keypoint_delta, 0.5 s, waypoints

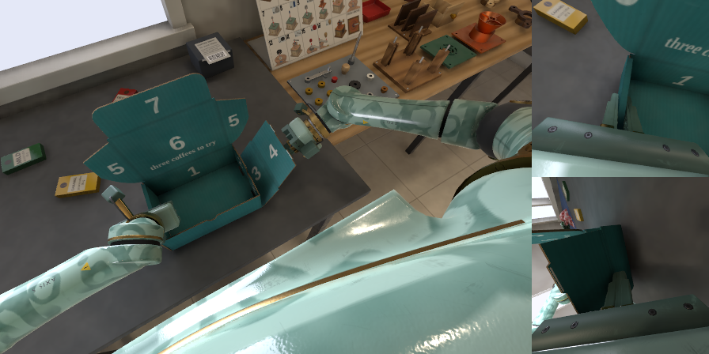R 13 539 337, -77 52 -37, 47 85 24, 0. L -257 567 219, -26 78 57, 90 -2 44, 9. Base. Head -30 61. Camera 611, 0 88 48, 100 0 0

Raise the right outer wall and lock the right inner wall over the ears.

R429458466495511498569580536 L501507500492501495500500499 B500500500
